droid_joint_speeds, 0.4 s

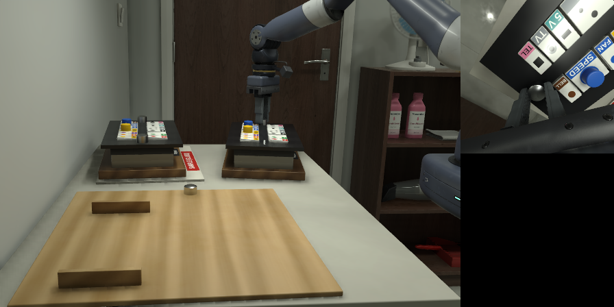R joints 53 61 48 0 71 165, 431 -488 95, 0 1 -100, 62 79 1, 25. Torso joints 504. Base. Camera 664 823 308, -11 -97 -23, -99 10 2

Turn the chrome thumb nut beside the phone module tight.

[0.00, 0.00, 0.00, 0.00, 0.00, 0.01, 0.67, 0.000, 0.000, 0.000, 0.000]
